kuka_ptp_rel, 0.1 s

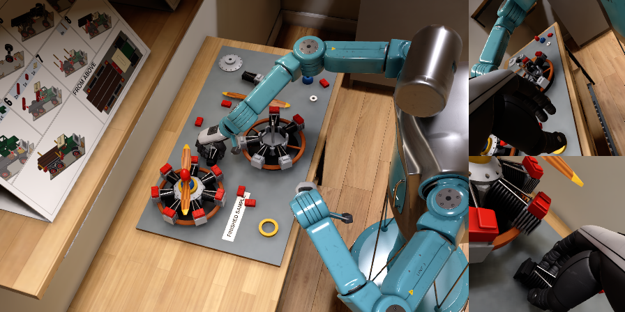R joints 99 16 -96 67 53 -68 74, 695 -111 35, 1 0 -100, 97 -24 1, 27, tips 15 25 124, 21 66 126, 4 67 125. L joints 86 58 -44 116 114 -89 -25, 418 203 214, 0 0 -100, -7 100 0, 28, tips 15 -25 125, 22 -68 126, 4 -68 126. Torso joints 212. Base. Camera 491 908 1427, 8 -59 -81, -100 -3 -7

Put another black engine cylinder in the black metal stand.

R: PTP_REL {A1 0.26, A2 0.07, A3 0.15, A4 0.15, A5 0.18, A6 -0.27, A7 -0.14}
R: GRIP(12.1)
R: SET_index({index_x 0.1, index_y -1.1, index_z 0.0})
R: SET_middle({middle_x 0.0, middle_y -1.0, middle_z -0.1})
L: GRIP(28.5)
